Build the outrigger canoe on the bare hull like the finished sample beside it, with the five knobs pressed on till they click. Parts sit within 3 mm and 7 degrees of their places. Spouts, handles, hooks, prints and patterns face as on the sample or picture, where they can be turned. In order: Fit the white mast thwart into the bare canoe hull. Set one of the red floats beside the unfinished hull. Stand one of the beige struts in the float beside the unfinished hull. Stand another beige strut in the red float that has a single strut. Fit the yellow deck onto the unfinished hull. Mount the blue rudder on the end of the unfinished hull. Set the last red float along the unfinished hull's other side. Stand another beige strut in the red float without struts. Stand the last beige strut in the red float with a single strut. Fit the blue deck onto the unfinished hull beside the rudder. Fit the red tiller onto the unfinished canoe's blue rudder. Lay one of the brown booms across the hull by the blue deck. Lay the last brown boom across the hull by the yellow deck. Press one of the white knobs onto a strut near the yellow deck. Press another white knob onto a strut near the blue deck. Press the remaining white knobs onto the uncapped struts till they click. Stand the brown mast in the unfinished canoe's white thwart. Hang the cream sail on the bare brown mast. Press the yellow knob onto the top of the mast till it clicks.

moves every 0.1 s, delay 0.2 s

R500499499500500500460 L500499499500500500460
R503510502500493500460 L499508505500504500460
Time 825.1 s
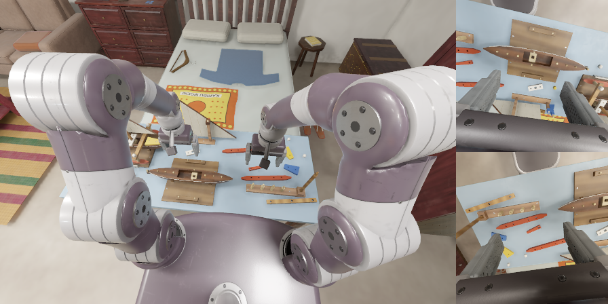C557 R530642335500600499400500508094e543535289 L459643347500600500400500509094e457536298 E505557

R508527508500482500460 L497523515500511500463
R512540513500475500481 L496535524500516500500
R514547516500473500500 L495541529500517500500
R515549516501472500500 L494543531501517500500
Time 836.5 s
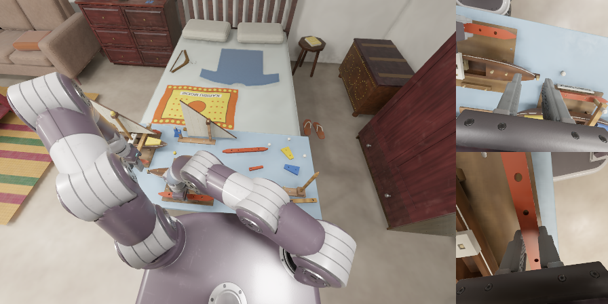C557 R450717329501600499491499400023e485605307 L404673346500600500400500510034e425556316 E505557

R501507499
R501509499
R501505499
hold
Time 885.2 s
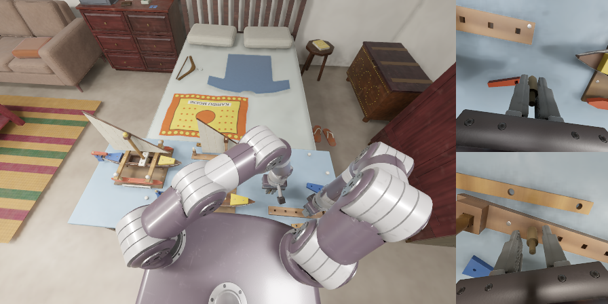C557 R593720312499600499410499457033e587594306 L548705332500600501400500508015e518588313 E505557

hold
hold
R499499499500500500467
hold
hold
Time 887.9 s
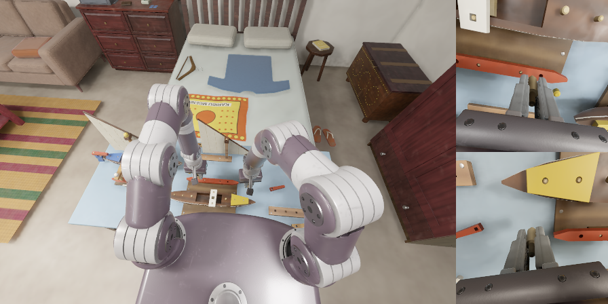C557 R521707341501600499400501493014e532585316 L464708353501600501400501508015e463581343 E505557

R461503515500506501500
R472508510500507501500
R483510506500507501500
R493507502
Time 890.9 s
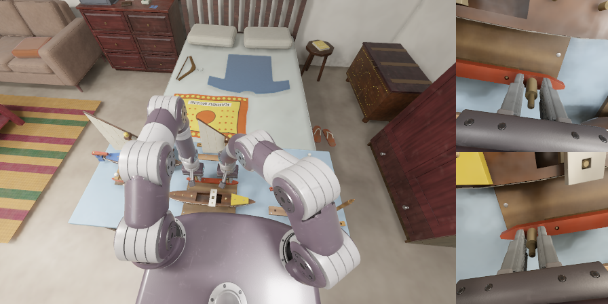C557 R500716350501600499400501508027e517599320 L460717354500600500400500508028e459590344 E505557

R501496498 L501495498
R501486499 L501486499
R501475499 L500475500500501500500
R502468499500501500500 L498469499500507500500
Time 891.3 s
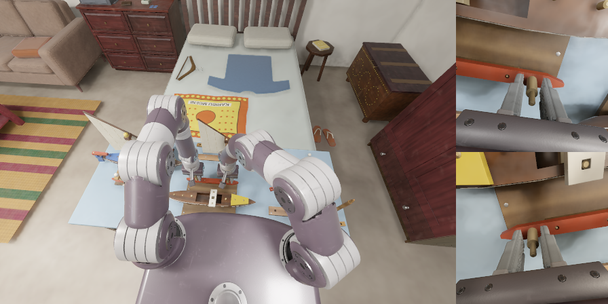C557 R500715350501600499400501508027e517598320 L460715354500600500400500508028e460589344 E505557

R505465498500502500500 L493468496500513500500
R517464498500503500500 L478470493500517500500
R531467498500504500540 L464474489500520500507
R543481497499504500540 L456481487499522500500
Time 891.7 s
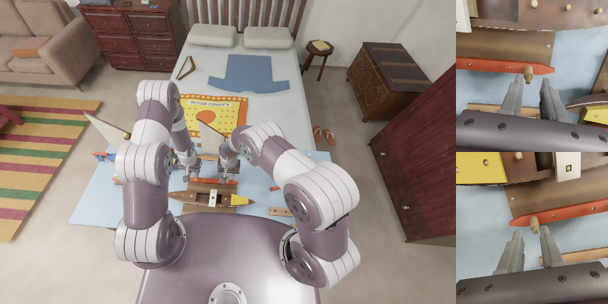C557 R503699350500600500401500510027e521583316 L455700353500600501403499525028e455574341 E505557

R550497497499503499540 L452487487499522500500
R553508497500503499536 L450492488499521500500
R554513496500504499500 L449494488499521500500
R553514496500504499500 L449494488499522500500
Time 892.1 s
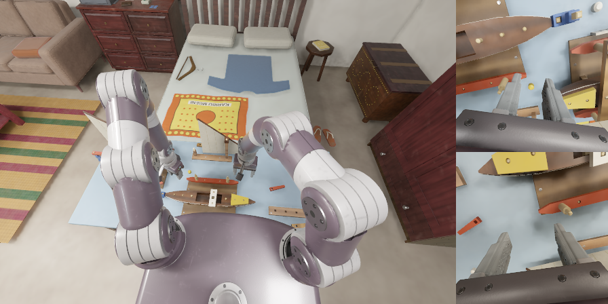C557 R524696349500600499401500516067e534578316 L435695347500600501416500555035e437568337 E505557

R553514496500503499500e531510505 L448494488499522500500e460498481
R554515496500503499500 L447494488499522500500
R554515496500503499500 L445490486500524499500
R553513496500503499500 L449490488501524500500
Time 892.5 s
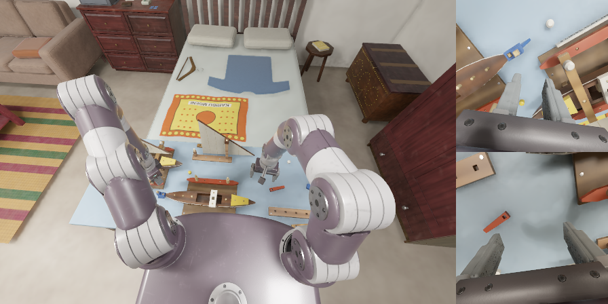C557 R544702348500600499402500520094e544580318 L417695342499600500433500574035e424568333 E505557

R553515496500504499500 L459496488500522501500
R554515497500504499500 L469497491499522501500
R554515497501503499500 L478498493499521501500
R553515497501503499500 L489499496500512501500
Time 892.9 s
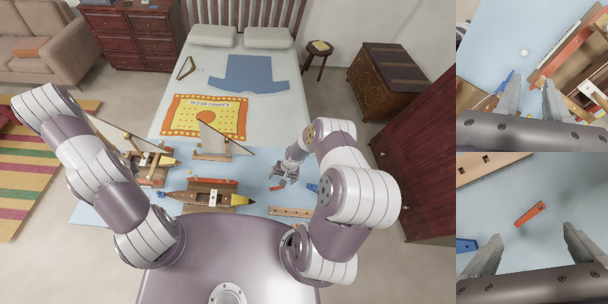C557 R569708347499600499403499526094e564587320 L395691338501600500467500595035e409567321 E505557

R553514496500504499500
R554514496500504499500
R553515496500503499500
R548514497500503499500 L500499499
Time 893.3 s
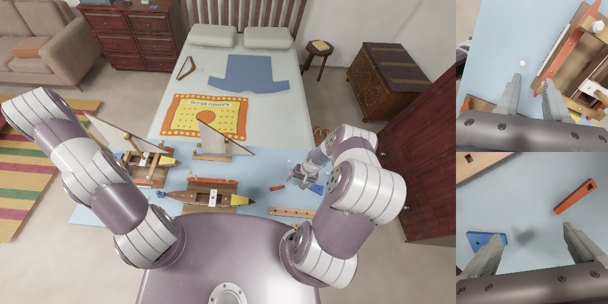C557 R591714346499600499405499531094e579595319 L392691337500600500478500597035e407568320 E505557

R542512497500504499500
R533509497500504499500
R524506498500503499500 L500499499500501500500
R513503499
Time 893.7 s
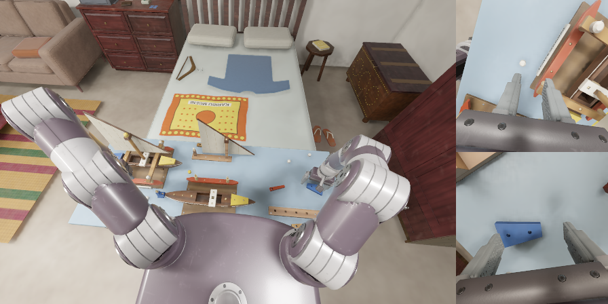C557 R609720345498600499407499536094e589602317 L392691337500600500477500597035e407568320 E505557

hold
hold
R500499499
R500500499
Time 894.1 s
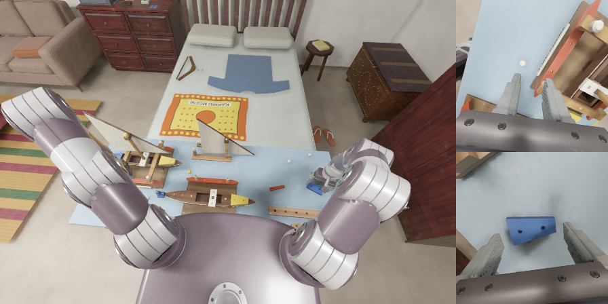C557 R612721345499600499407500537094e591604317 L392691337500600500478500598035e407567320 E505557

R500507499
R500513499
R499515499
R500513500
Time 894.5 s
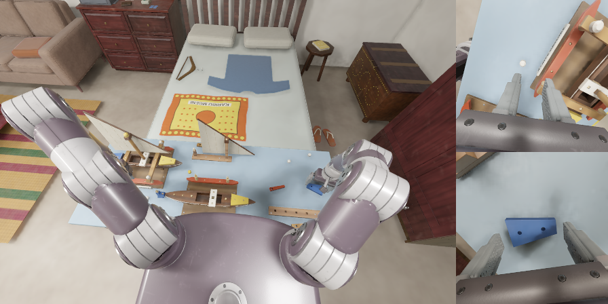C557 R612724345499600499407500537094e591607317 L392691337500600500478500598035e407567320 E505557

R500508499
R500503499
R500501499
hold
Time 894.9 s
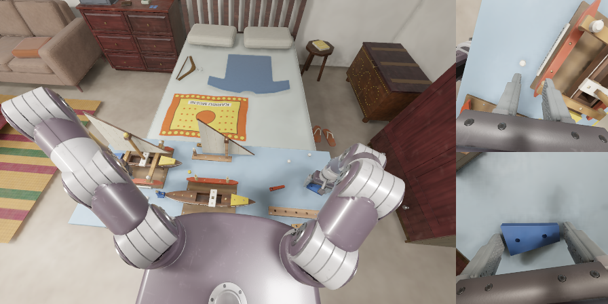C557 R612728345499600499407500537094e591611317 L392691337500600500478500598035e407567320 E505557

hold
R500499499501500500460
R500499499501500500460
R500500499500500500460
R500500499500500500490
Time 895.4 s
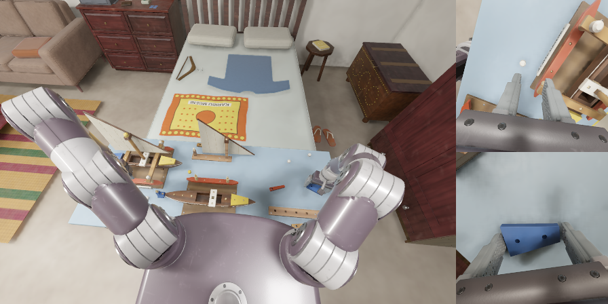C557 R612728345499600499407500537079e591611317 L392691337500600500478500598035e407567320 E505557

R500499499500500500490
R500499499500500500490
hold
hold
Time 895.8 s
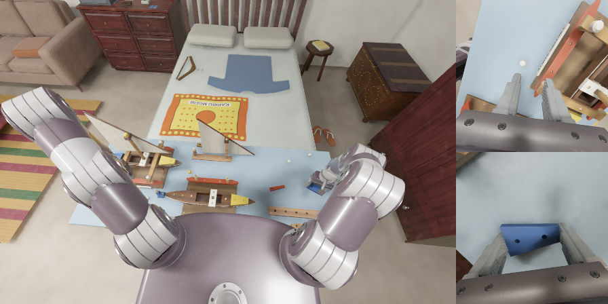C557 R612728345499600499407500537079e591611317 L392691337500600500478500598035e407568320 E505557

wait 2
R496490499
R488480498500499500500
R473477497500498500500
R459479496500498500500
R451483495500498500500e470478501 Le500501500
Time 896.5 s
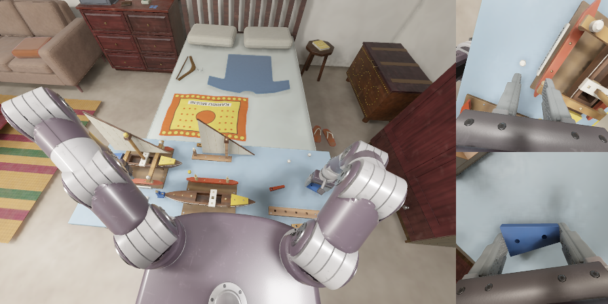C557 R608723345500600500407500536079e587603317 L392691337500600500478500598035e407568320 E505557

R447486494499497501500
R446488493499497501500
R447489494500498501500
R447489494500498501500
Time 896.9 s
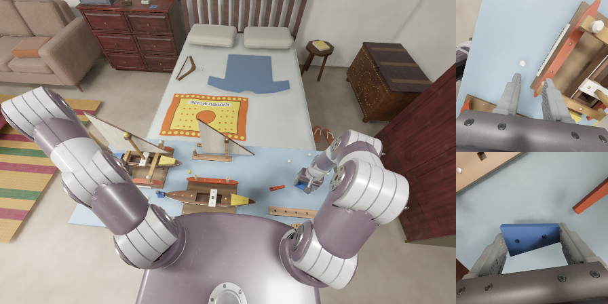C557 R590716343501600499406501533079e577595318 L392691337500600500478500598035e408567320 E505557

R446488494500497501500
R446488494500497502500
R446489494500498502500
R447489494500498501500
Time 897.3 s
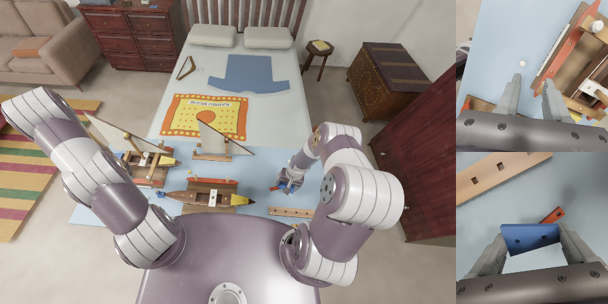C557 R564710340501600500404501529079e557586318 L392691337500600500478500598035e408567320 E505557

R447489494500497501500
R446489494
R446488494499498501500
R446488494499497501500
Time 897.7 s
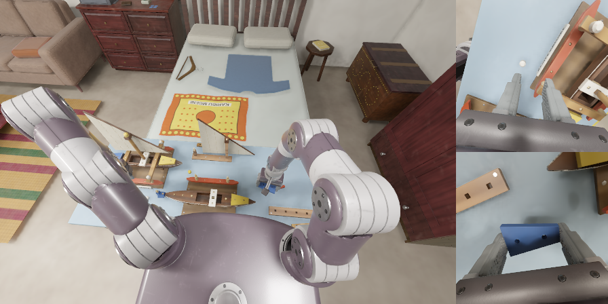C557 R541706338501600500403501526079e541582316 L392691337500600500478500598035e408567320 E505557

R447489494500497501500
R447489494500498502500
R447488494499498502500
R446488495500497501500e473499487 Le500500500
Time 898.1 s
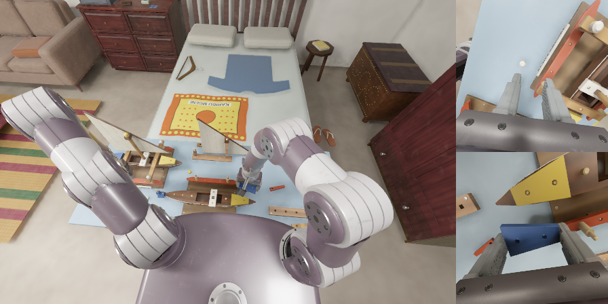C557 R520701336502600500403502523079e529579312 L392691337500600500478500598035e408567320 E505557

R446488494500497501500e473501486
R446488494500498501500
R447489494499498501500
R446488494499497501500
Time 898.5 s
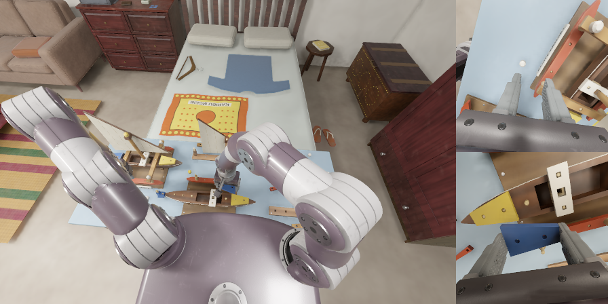C557 R497696334502600500402501519079e517578307 L392691337500600500478500598035e408567320 E505557

R446488495
R446489495500498501500
R447491494500497501500
R447498494500497501500
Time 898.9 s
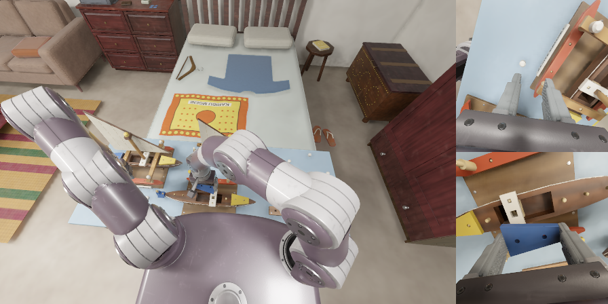C557 R470691331502600500401502516079e503581302 L393691337500600500478500598035e408567320 E505557

R449507494500498501500
R460520496500498501500
R474530497501497502500
R486529498501497502500
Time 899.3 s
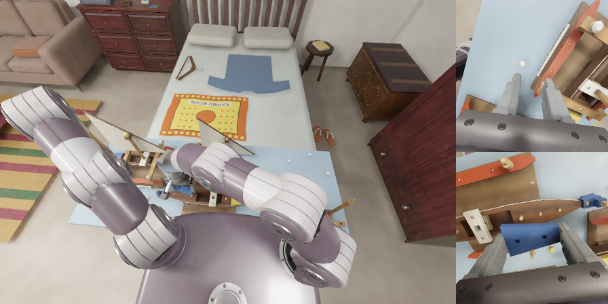C557 R448692329502600499401502512079e491593301 L393691337500600500478500598035e409567320 E505557

R495522499500498501500
R500512499
R501504499
hold
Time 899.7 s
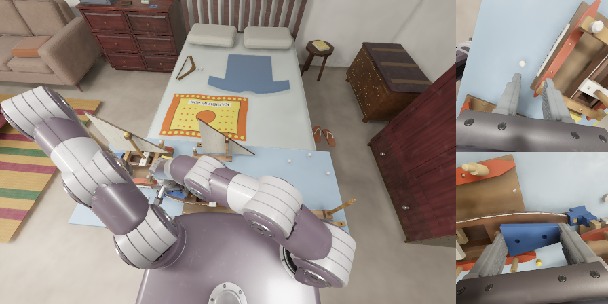C557 R443703329501600499400501508079e489602301 L393691337500600500478500598035e409567320 E505557

hold
R500502499
R500505499500499500500
R501505499
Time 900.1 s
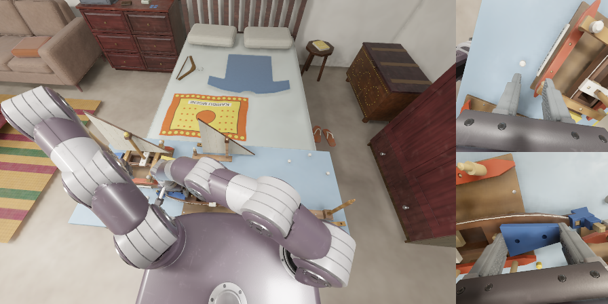C557 R443704329501600500400501508079e488603301 L393691337500600500478500598035e409567320 E505557

R502505499
R501507499
R501508499
R501505499
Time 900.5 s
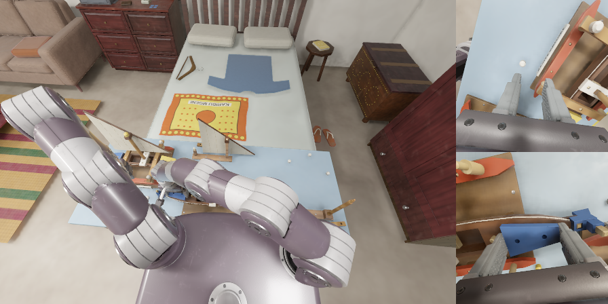C557 R443707329501600499400501507079e488606301 L393691337500600500478500598035e409567320 E505557

hold
hold
R501500499500500500510
R501500499500500500504
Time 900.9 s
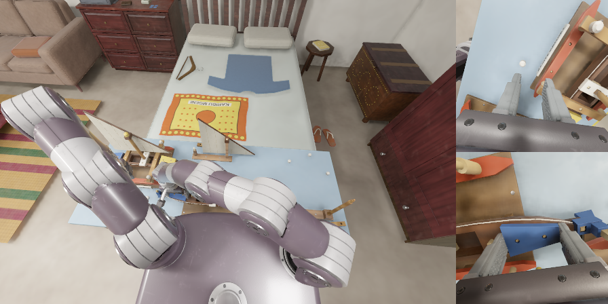C557 R443709329501600499400501507079e488607302 L393691337500600500478500598035e409567320 E505557

hold
hold
hold
hold
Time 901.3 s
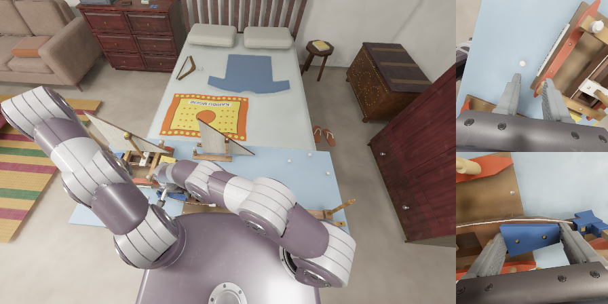C557 R443709329501600499400501507083e488607302 L393691337500600500478500598035e409567320 E505557

R501492499
R501480499
R509474500501503500500
R523477501500507500500
R538484504500510500460 L511499499
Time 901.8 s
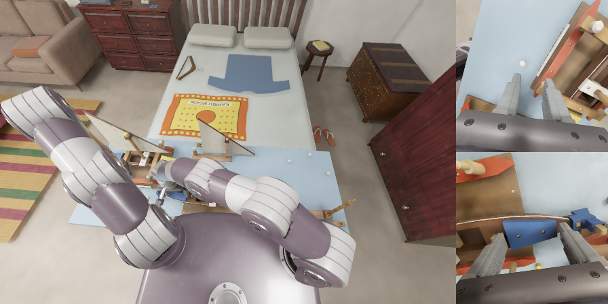C557 R444702329501600500400501509083e489600301 L393691337500600500478500598035e409567320 E505557

R549493506500512500460 L529501500
R555499507500512500460 L543502501
R556502507500512499483e526486507 L551502502
R556503506500512499500e527489507 L554502501
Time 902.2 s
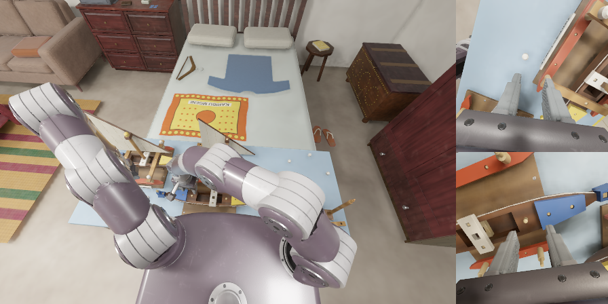C557 R460699331500600500403500523040e497590303 L401691337500600500478500598035e412566322 E505557

R556503506500512499500e528490508 L555502501
R556502506500512499500 L555503501
R556503506500512499500 L554503501
R556504507500512499500 L554502501
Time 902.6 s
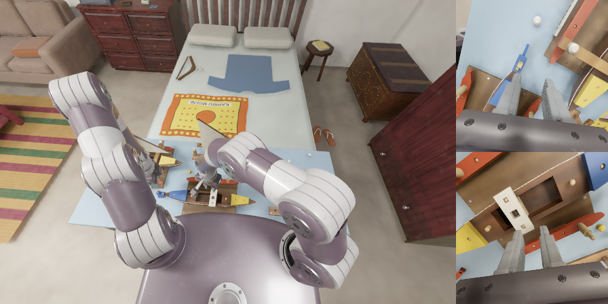C557 R487700335500600500410500543026e512584308 L427693338499600500478500598035e429566334 E505557

R556504506500512499500 L555502502
R556503504500511499500 L555502502
R556503502500511499500 L554502501
R556503498500512499500 L554503501
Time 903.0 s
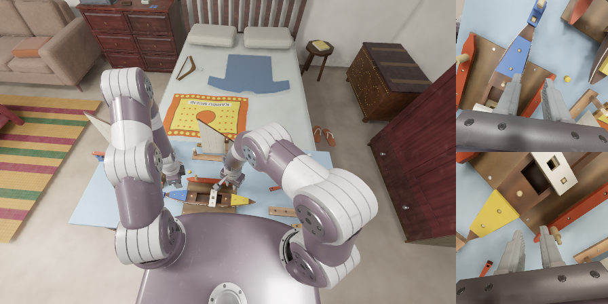C557 R508702337500600499417500556026e521582311 L448695339499600500478500598035e445567338 E505557

R556503493501512499500 L555503502
R555504488501512499500 L555503502
R553504483500512499500 L554503502
R552503479500512499500 L554502502
